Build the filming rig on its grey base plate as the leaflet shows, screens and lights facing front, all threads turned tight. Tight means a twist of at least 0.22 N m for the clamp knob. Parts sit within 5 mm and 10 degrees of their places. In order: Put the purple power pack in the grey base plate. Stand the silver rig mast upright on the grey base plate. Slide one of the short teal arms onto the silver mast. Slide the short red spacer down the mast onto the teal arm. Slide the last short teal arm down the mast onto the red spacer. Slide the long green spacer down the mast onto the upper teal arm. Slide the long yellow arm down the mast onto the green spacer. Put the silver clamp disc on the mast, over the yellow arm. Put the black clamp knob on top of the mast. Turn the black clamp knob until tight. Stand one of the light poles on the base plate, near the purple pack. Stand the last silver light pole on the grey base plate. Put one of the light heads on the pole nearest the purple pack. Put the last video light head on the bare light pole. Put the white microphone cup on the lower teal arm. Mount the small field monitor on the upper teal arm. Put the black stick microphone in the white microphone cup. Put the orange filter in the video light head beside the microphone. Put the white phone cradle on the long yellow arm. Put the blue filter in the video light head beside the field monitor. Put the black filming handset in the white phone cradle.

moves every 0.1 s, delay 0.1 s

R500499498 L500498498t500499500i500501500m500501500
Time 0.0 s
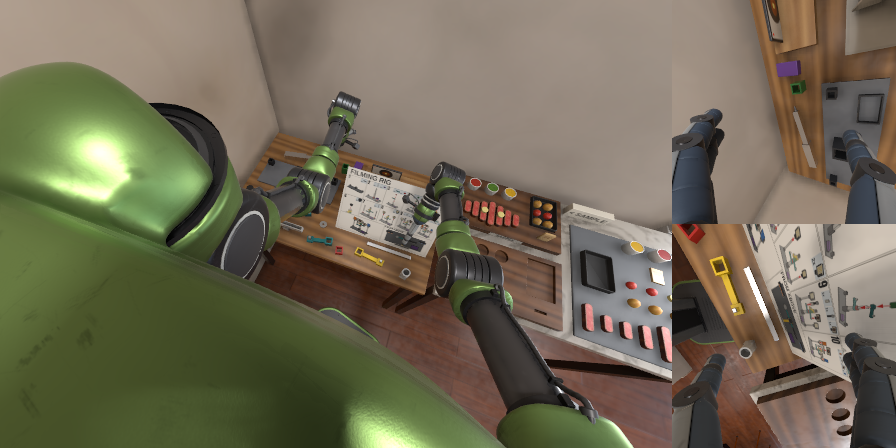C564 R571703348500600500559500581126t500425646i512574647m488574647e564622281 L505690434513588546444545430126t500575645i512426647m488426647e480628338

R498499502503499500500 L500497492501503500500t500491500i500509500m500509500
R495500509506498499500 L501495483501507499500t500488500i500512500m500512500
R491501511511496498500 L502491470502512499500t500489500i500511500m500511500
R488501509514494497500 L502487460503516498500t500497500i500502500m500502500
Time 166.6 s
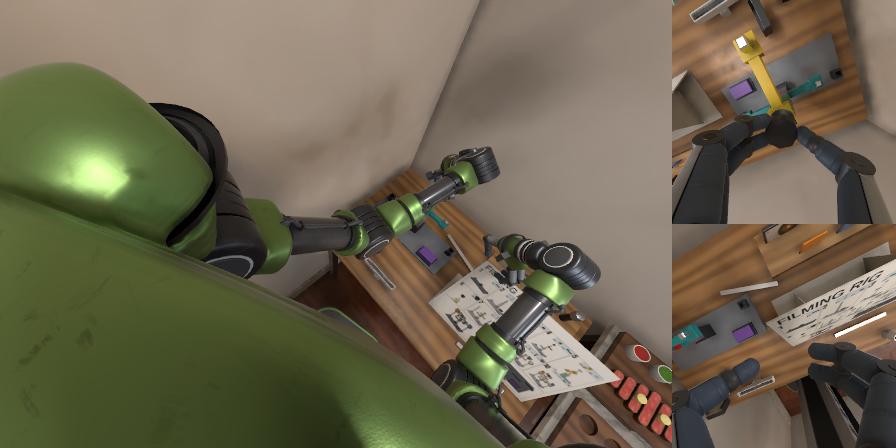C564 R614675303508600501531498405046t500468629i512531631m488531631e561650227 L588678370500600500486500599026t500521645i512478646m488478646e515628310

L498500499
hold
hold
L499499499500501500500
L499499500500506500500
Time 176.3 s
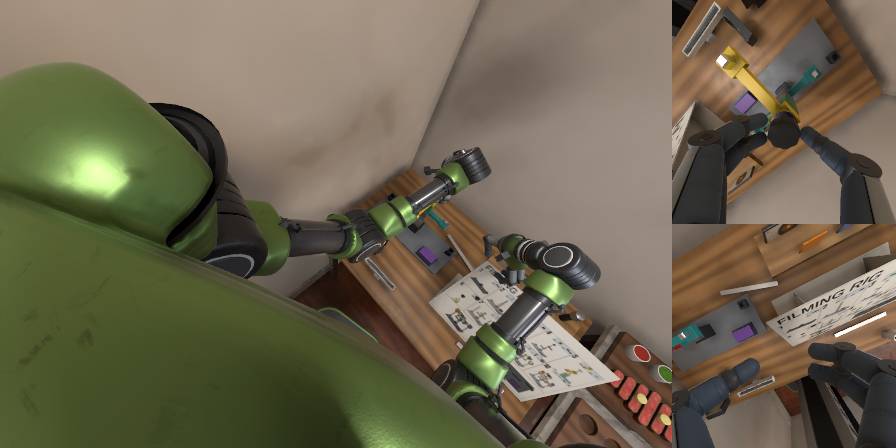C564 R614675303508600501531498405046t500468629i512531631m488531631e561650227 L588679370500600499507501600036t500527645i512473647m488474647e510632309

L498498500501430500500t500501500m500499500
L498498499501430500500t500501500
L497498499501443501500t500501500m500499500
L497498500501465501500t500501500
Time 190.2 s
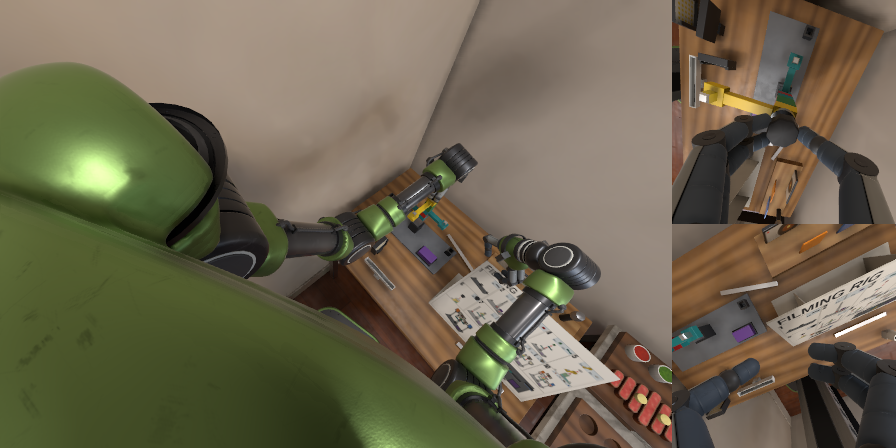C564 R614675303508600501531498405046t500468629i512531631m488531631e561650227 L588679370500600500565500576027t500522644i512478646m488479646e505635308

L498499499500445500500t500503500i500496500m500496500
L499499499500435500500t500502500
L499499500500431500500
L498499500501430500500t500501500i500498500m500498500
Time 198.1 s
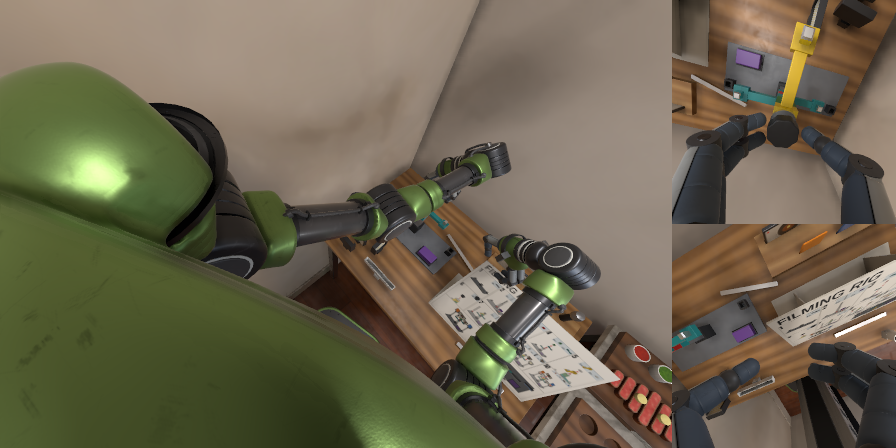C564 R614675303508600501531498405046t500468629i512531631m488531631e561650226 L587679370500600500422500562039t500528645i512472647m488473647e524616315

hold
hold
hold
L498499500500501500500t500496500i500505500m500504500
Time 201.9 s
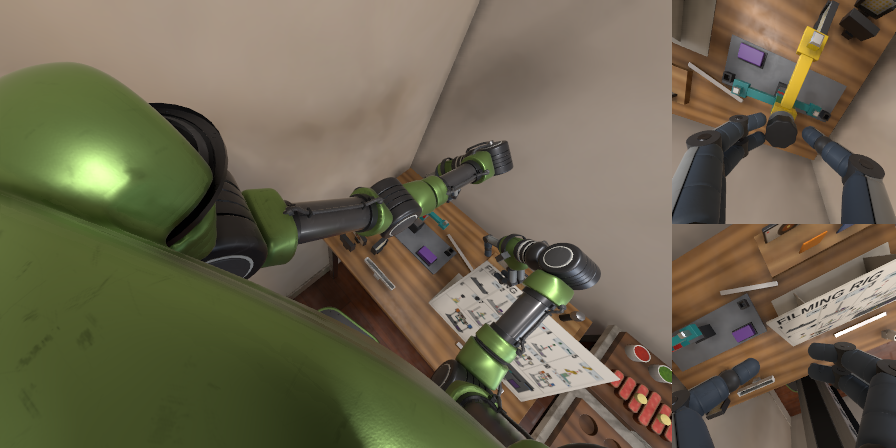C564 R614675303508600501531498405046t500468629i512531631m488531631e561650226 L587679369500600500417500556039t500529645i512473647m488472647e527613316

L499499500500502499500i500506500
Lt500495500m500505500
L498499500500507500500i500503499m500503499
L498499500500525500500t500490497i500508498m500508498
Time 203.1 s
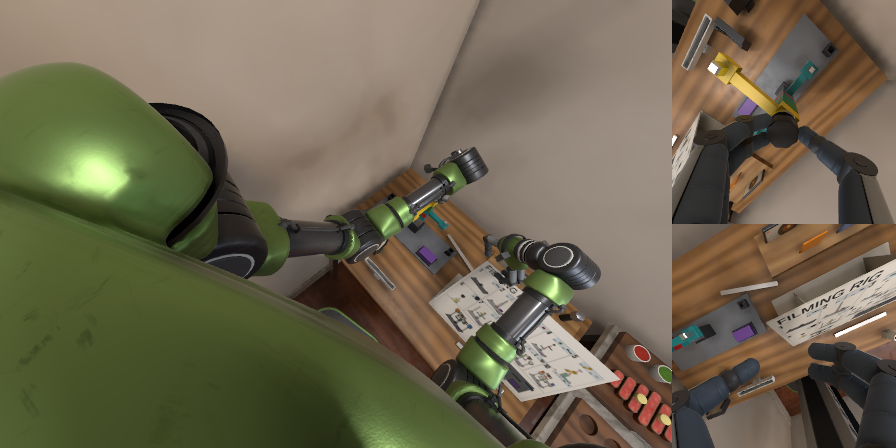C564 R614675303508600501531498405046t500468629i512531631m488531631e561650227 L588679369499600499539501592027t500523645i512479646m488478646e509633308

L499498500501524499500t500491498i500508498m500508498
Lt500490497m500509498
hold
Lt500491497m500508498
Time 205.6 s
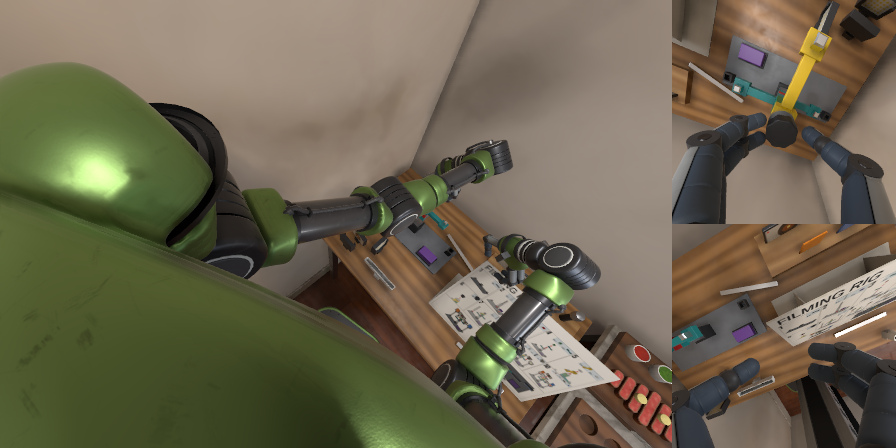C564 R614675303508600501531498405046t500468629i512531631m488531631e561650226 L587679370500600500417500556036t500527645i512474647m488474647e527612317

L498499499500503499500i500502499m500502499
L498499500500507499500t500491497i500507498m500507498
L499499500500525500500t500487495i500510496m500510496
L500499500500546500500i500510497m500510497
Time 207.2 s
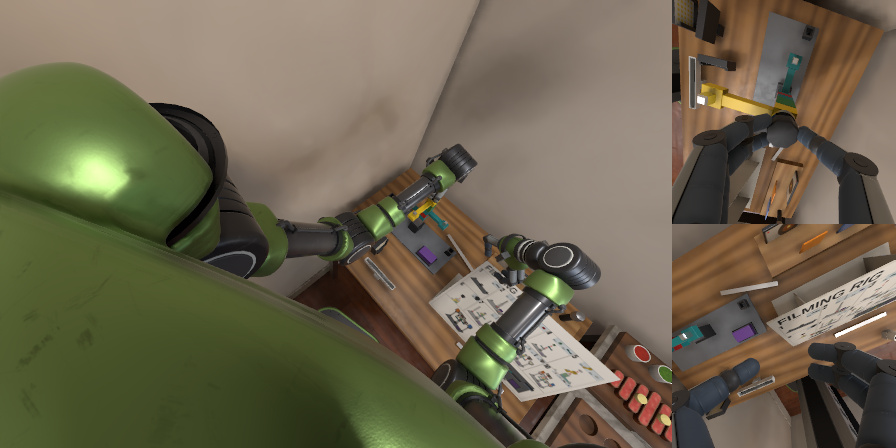C564 R614675303508600501531498405046t500468629i512531631m488531631e561650226 L588680370500600500566500576026t500522644i512479646m488478646e505635308

L499498499500499500500t500493498i500506498m500506498
L499499499500494500500t500501500i500501500m500501500
L498499499500475500500t500501500i500498500m500498500
L498499499500454500500t500502500i500497500m500497500
L498499500500438500500t500503500i500496500m500496500
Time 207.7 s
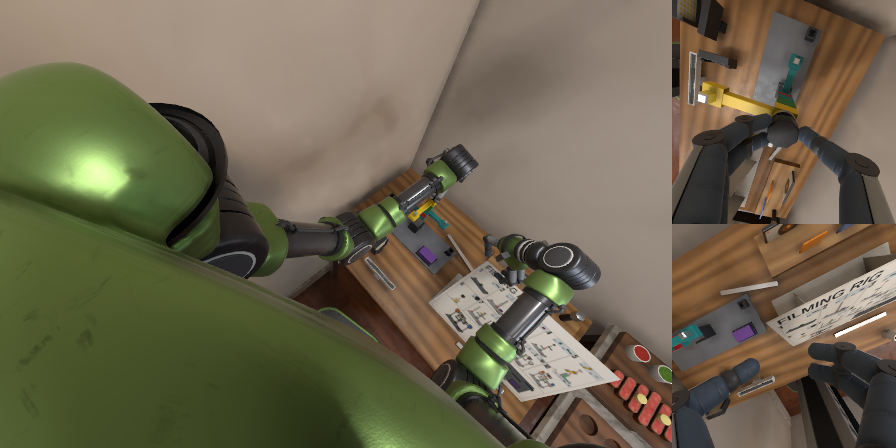C564 R614675303508600501531498405046t500468629i512531631m488531631e561650226 L588679370500600500558500581029t500524645i512478646m488477646e506635308

L499499500500432500500i500497500
L498499500501430500500
L498498500501430500500t500501500i500498500
L498498500501430500500t500502500i500498500m500499500
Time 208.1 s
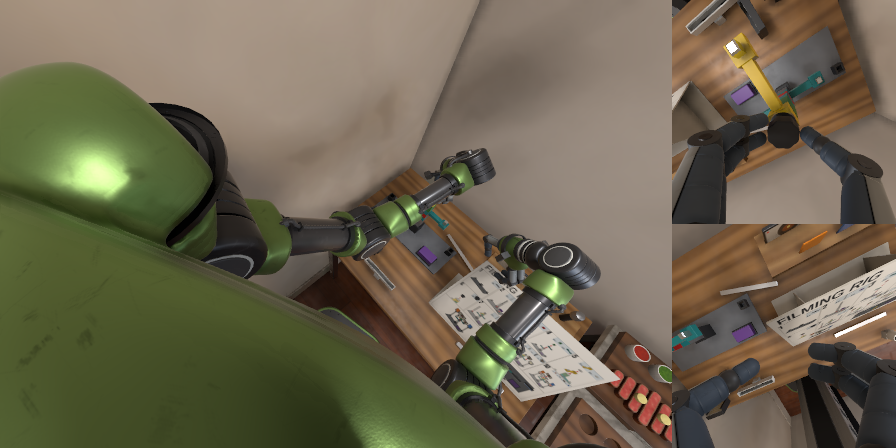C564 R614675303508600501531498405046t500468629i512531631m488531631e561650227 L587680370500600499486501599036t500527645i512475646m488474646e514628310

L497498500501434500500
L497498500501453501500m500499500
hold
L497498499i500499500
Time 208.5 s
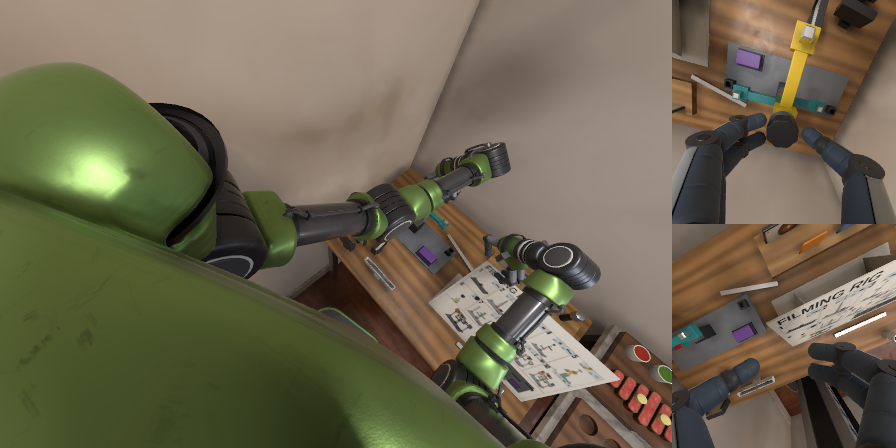C564 R614675303508600501531498405046t500468629i512531631m488531631e561650226 L587680370501600500422500562039t500528645i512473646m488473646e525615316

hold
Lt500501500
hold
Lt500496500i500504500m500505500
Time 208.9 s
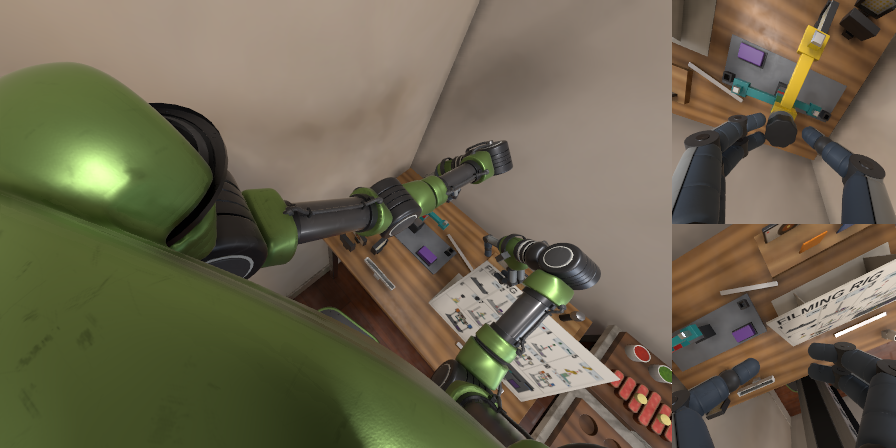C564 R614675303508600501531498405046t500468629i512531631m488531631e561650226 L587679370500600500417500556039t500528645i512472646m488472646e527613317

L499499500500501500500t500496500
L499499500500502500500i500504500
L499499499500503500500t500497501i500504500m500504500
L498499499500515499500t500499500i500501500m500502500
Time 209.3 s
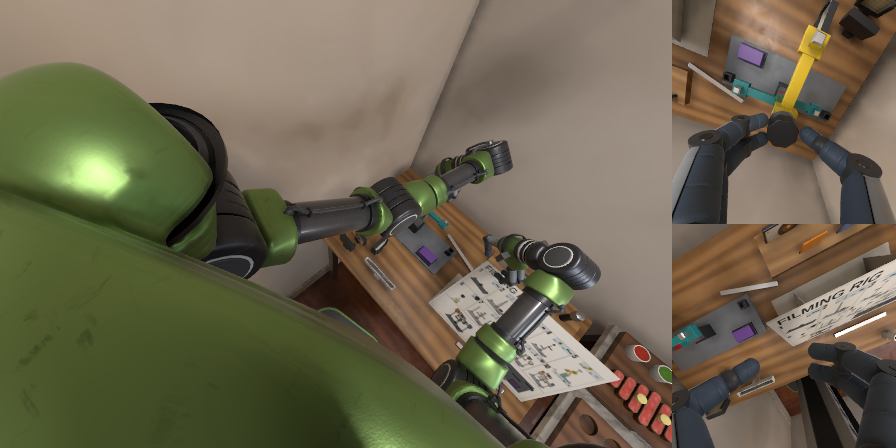C564 R614675303508600501531498405046t500468629i512531631m488531631e561650227 L587679370500600500418500557033t500525645i512475646m488476646e527612317

L499499499500536499500t500490497i500508498m500508498
L499500500500555500500t500482493i500514496m500514495
L499499500500565500500t500480492i500516495m500516495
L498499500501568500500t500479492i500518494m500517494
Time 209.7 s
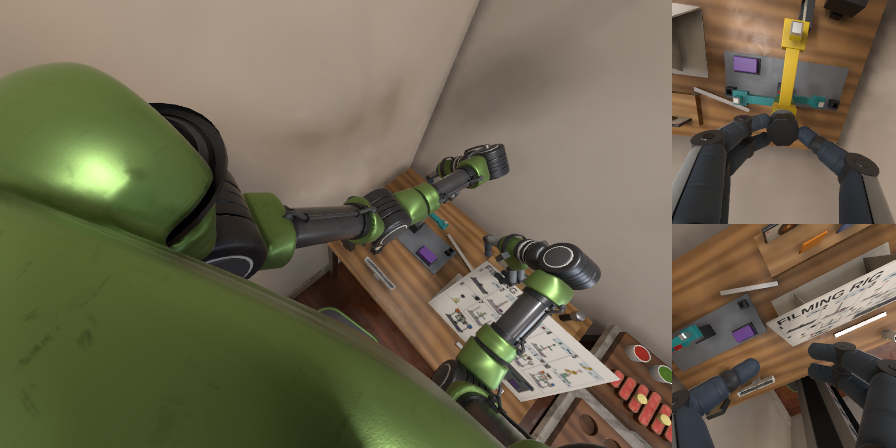C564 R614675303508600501531498405046t500468629i512531631m488531631e561650226 L587680370501600499442501582027t500522644i512477646m488479646e521620313

L498499500501569500500t500481493m500515495
L499499500501569500500t500482494i500516495
L499499500501569499500t500483494m500514496
L500498500501557499500
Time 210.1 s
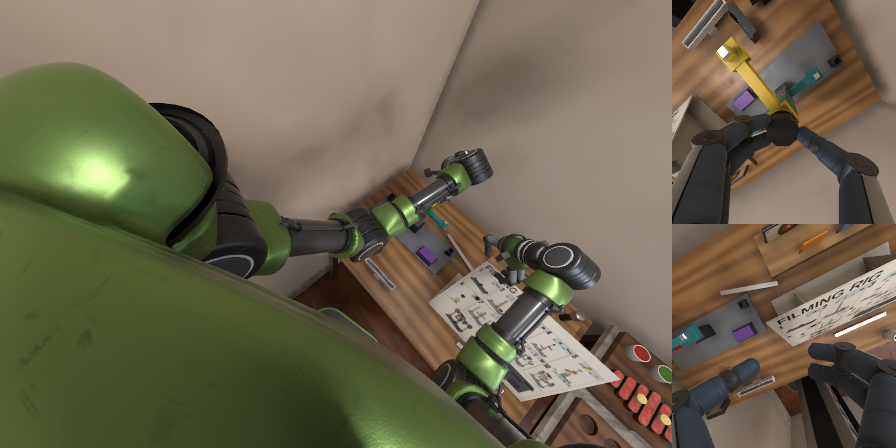C564 R614675303508600501531498405046t500468629i512531631m488531631e561650227 L588680369500600499510501600026t500521644i512478646m488480646e510632309

L500498501501535498500t500484495i500515495m500513496
Lt500485495
Li500514496m500512496
Lt500486495i500513496m500511496
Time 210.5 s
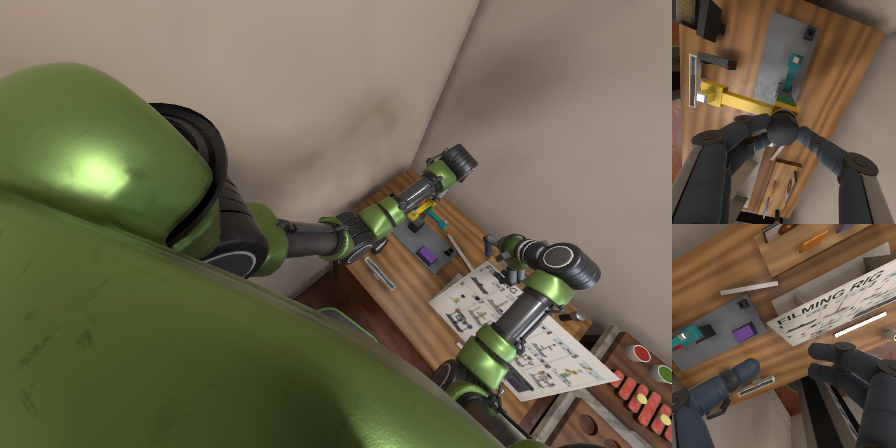C564 R614675303508600501531498405046t500468629i512531631m488531631e561650226 L588680370500600500565500576026t500522644i512478646m488480646e505635308

Lt500487496m500510497
L498499499t500490497i500509498m500508498
L498499499500499500500t500497499i500503499m500503499
L498499499500494500500t500501500i500499500m500499500
L498499499500475500500t500502500i500498500m500498500
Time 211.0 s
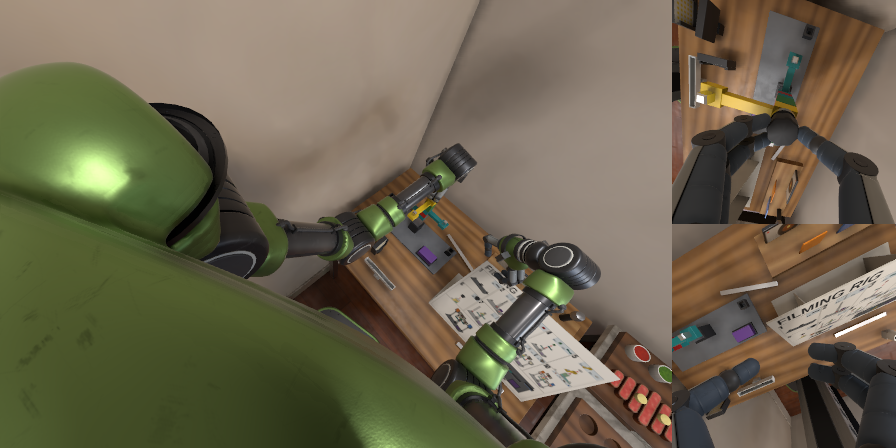C564 R614675303508600501531498405046t500468629i512531631m488531631e561650227 L588679370500600500565500576027t500522645i512478646m488480646e505635309

L498499499500454500500t500503500i500497500m500497500
L498499500500439500500t500503500i500496500m500497500
L499499500501432500500i500497500m500497500
L498499500501430500500m500497500
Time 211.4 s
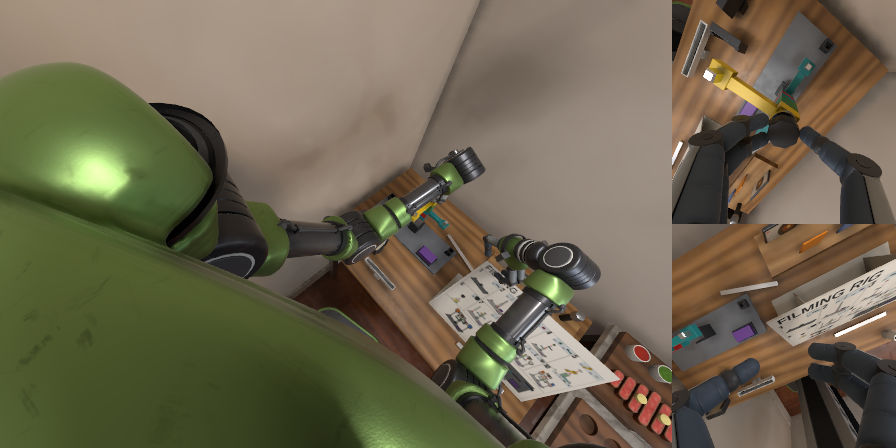C564 R614675303508600501531498405046t500468629i512531631m488531631e561650227 L588680369500600499536501593032t500525645i512475646m488477646e509633308

L498498500501430500500t500501500m500497500
L498498500500430500500t500502500i500499500
L498498500500434501500t500502501
L497498499501453501500m500499500
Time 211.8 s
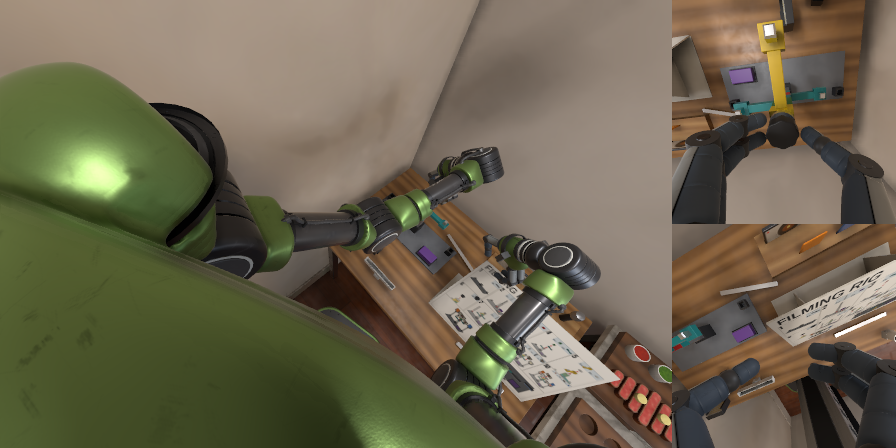C564 R614675303508600501531498405046t500468629i512531631m488531631e561650227 L587680370501600499447501585037t500527645i512473646m488473647e520622312

hold
hold
hold
hold
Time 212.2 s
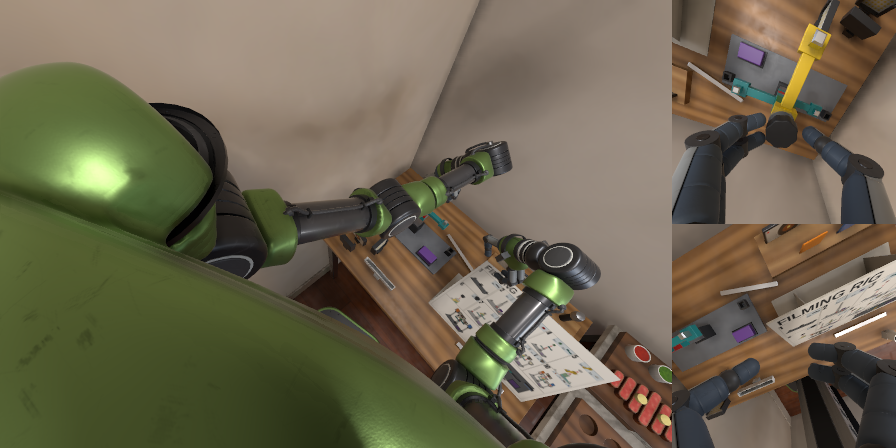C564 R614675303508600501531498405046t500468629i512531631m488531631e561650226 L587680369500600501417500556040t500529646i512472646m488472647e526613316

L498499500499500500500
hold
hold
hold
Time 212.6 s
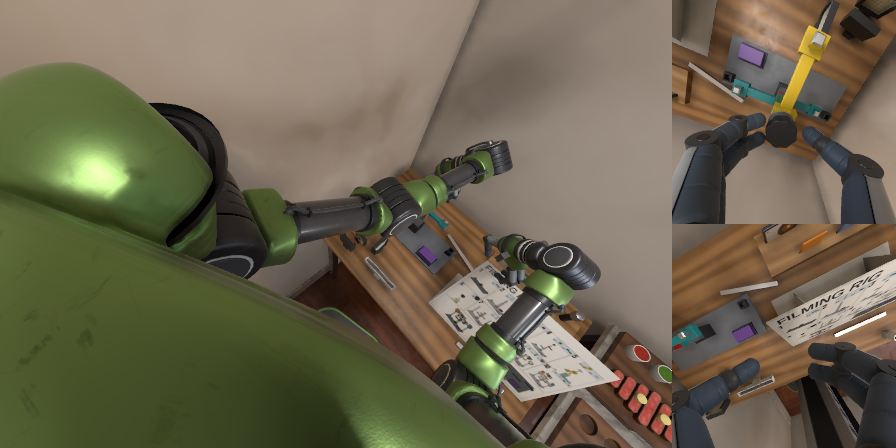C564 R614675303508600501531498405046t500468629i512531631m488531631e561650227 L587679370500600500417500556040t500529646i512472646m488472647e527612317

L498499499500501500500t500495500i500505500m500505500
L498499499500502500500
L498499499500503500500t500495500m500505500
L498499499500506500500t500497499i500501500m500502500
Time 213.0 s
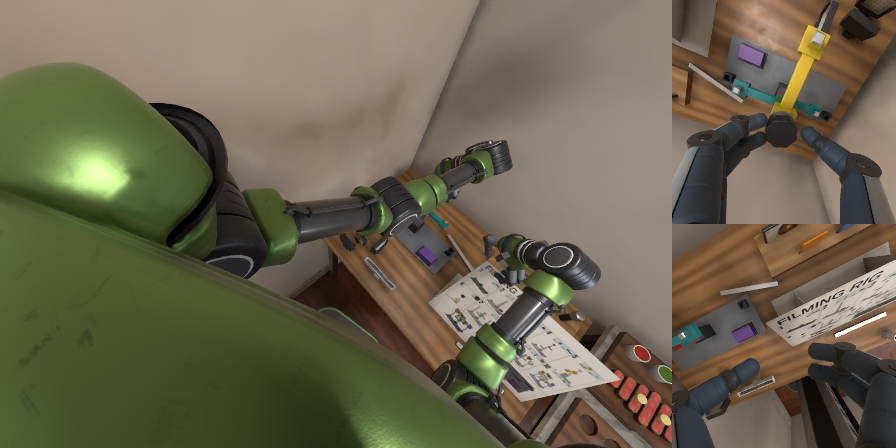C564 R614675303508600501531498405046t500468629i512531631m488531631e561650226 L587680370500600500418500557034t500526646i512475646m488475647e527612317

L499499500500525499500t500489497i500507498m500508498
L500499500500546499500t500483494i500512496m500513496
L499499500501561500500t500483493i500514495m500514495
L499499499501567500500t500484494i500514496
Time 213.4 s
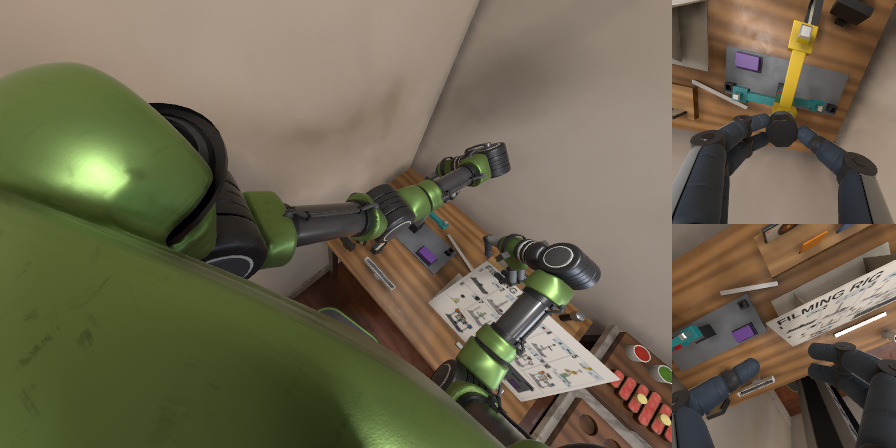C564 R614675303508600501531498405046t500468629i512531631m488531631e561650226 L587680370500600499435501576027t500522645i512477646m488478646e523618314

L499499499501569500500t500486495i500513496m500512496
L499499499501569500500t500487496i500513497
L499499500501569499500
L499499500501565499500
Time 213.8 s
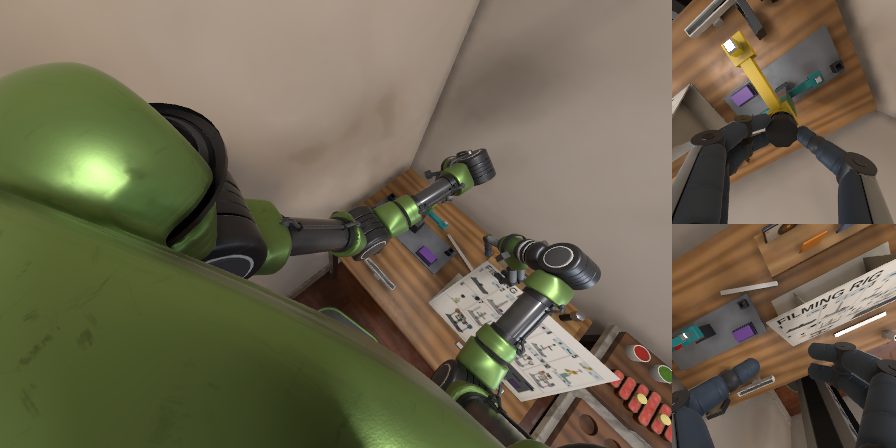C564 R614675303508600501531498405046t500468629i512531631m488531631e561650227 L588680369500600499510501600026t500521644i512477646m488478646e512631309

L499498501501546499500
L499498501501524499500t500488496i500511497m500510497
Lt500489496i500510497
L499499499t500489497m500509498
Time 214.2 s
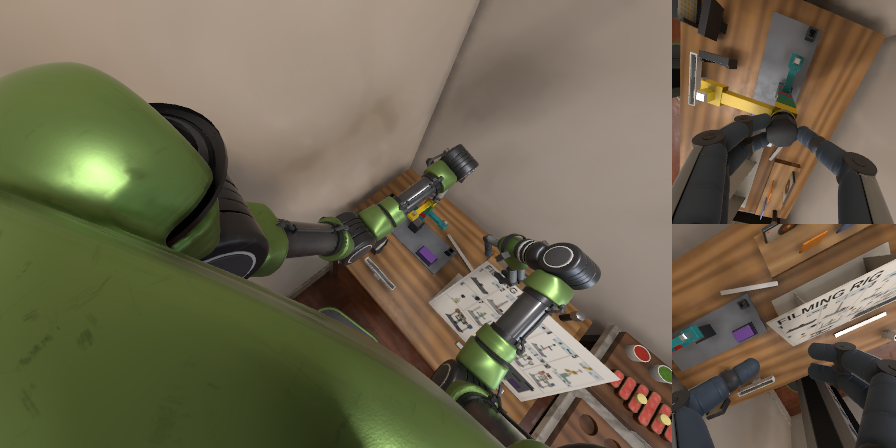C564 R614675303508600501531498405046t500468629i512531631m488531631e561650226 L588680370500600500564500577027t500521645i512478646m488478646e505635308

Lt500490497i500509497
hold
Lt500490497m500508498
Lt500493498i500506498m500506498
Lt500498499i500502499m500502499
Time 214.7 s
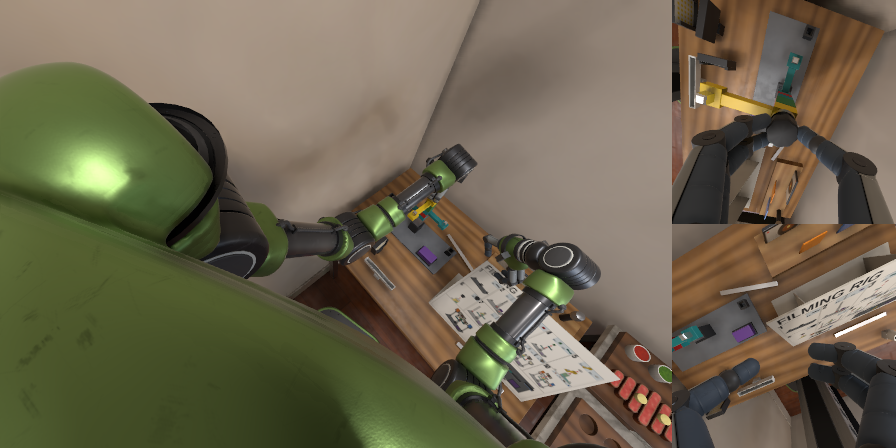C564 R614675303508600501531498405046t500468629i512531631m488531631e561650227 L588680370500600500565500576027t500522645i512478646m488478646e505635308

L498499499500495500500t500501500i500499500m500499500
L498499499500475500500t500502500i500498500m500498500
L498499500500454500500t500503500i500497500m500497500
L498499500500438500500t500504500i500496500m500496500
L499498500500432500500i500497500
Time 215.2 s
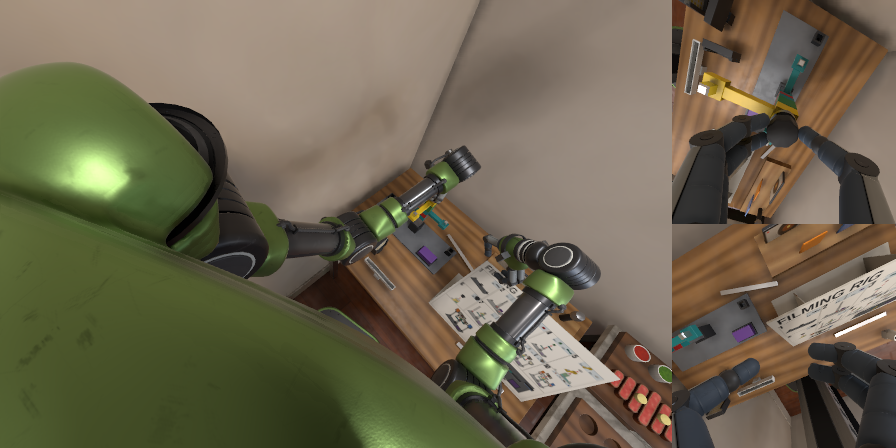C564 R614675303508600501531498405046t500468629i512531631m488531631e561650227 L588680370500600499545501589032t500525645i512476646m488476646e507634308

L498499500501430500500
L498498500501430500500t500502500
L498498500501430500500i500499500m500499500
L498498500501434500500
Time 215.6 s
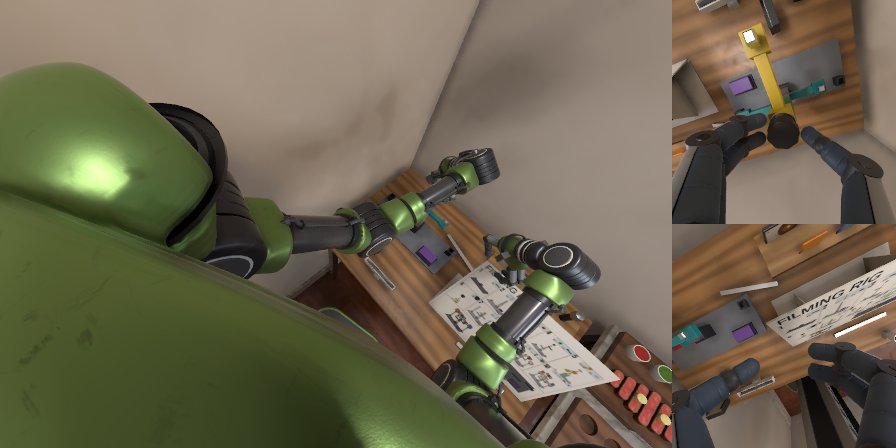C564 R614675303508600501531498405046t500468629i512531631m488531631e561650227 L587680370501600499466501594038t500528645i512473646m488473646e517625311

L497498499501453501500
hold
L497498499
hold
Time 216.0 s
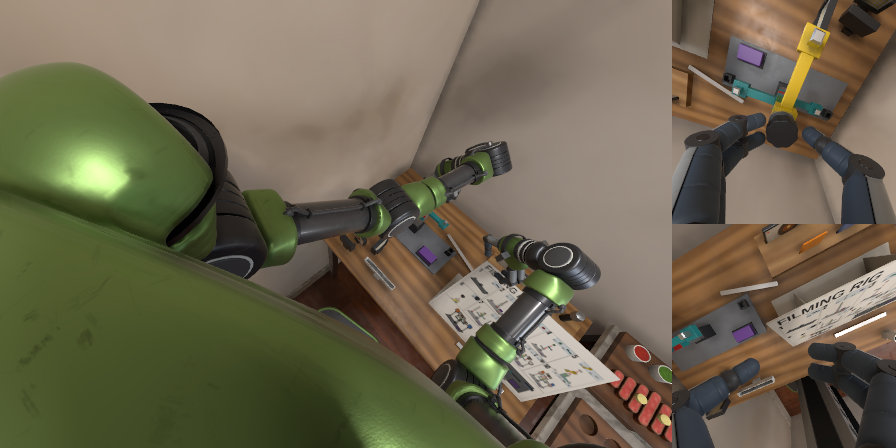C564 R614675303508600501531498405046t500468629i512531631m488531631e561650226 L587680369500600501418500557040t500529645i512472646m488472647e526613316

hold
hold
Lt500496500i500504500m500505500
L499499500500502500500
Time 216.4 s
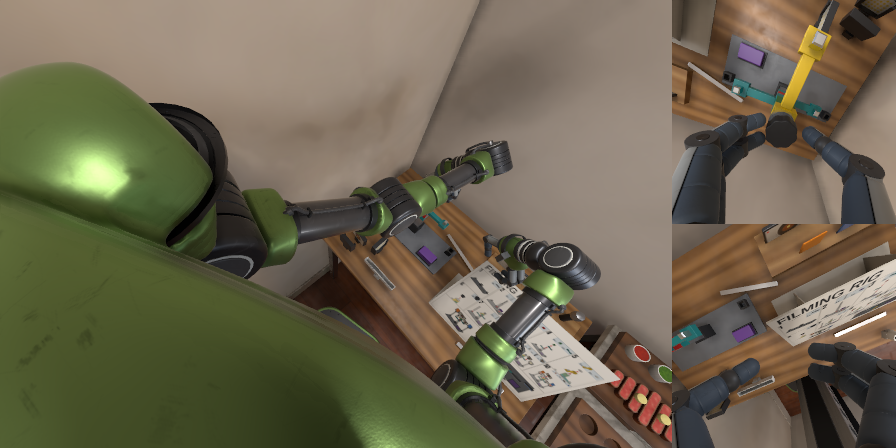C564 R614675303508600501531498405046t500468629i512531631m488531631e561650227 L587679370500600500417500556040t500529645i512472646m488472647e527612317

L499499499500503500500t500496500i500504500
L498499499500507500500t500496500i500504500m500504500
L498500499500525499500t500495499m500504499
L499500500500546499500t500486495i500510497m500511496
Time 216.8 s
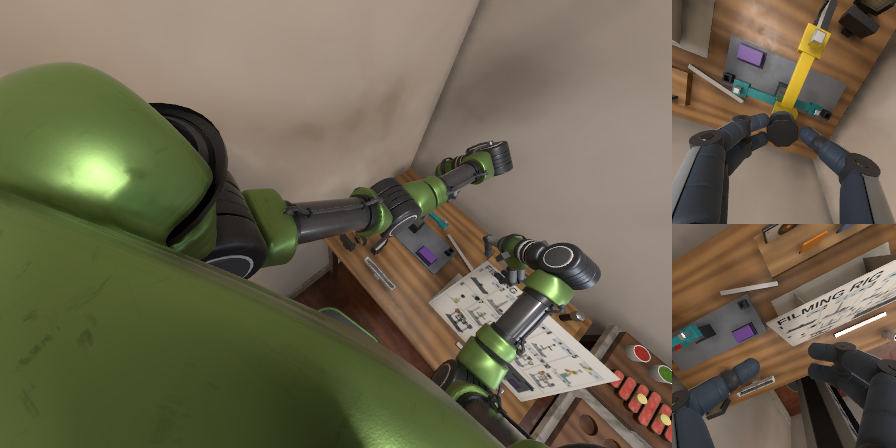C564 R614675303508600501531498405046t500468629i512531631m488531631e561650226 L587679370500600500419500559031t500525645i512476646m488477647e526613316

L499499500500561500500t500483494i500513496m500513496
L499499500500567500500t500484494i500514496m500513496
L499499500501569500500t500483494i500515496m500514496
L499499500501569499500t500482493i500516495m500515495
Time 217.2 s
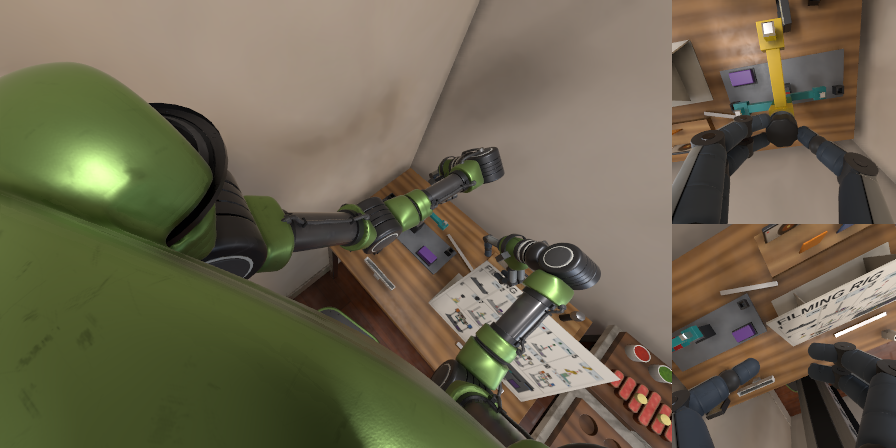C564 R614675303508600501531498405046t500468629i512531631m488531631e561650227 L588680370500600499469501595026t500522644i512478646m488479646e517625311

L499499499501569499500t500483494i500515495m500514496
L499498500501565499500t500484494i500514495m500513496
L500498500502546499500t500485495i500513496
L500498501501525498500t500486495m500512496
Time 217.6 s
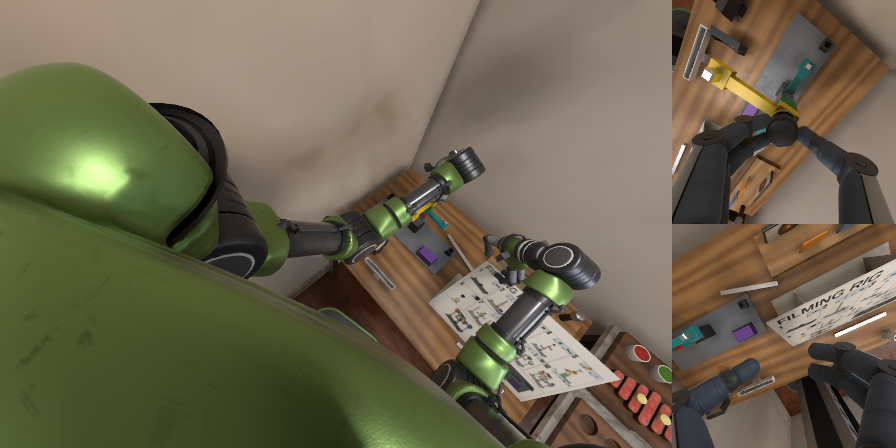C564 R614675303508600501531498405046t500468629i512531631m488531631e561650227 L588680369499600499548501588026t500522644i512478646m488479646e507634308

Li500512496
L499498500500502499500t500487496m500511497
hold
Lm500510497
